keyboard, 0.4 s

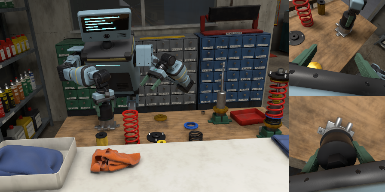R -248 585 1267, 0 100 1, -80 0 -61, 76. L -5 483 1385, -63 63 -46, -59 -1 81, 97. Base. Camera 683, -2 37 93, 100 5 0

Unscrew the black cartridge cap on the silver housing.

R> e1 z18
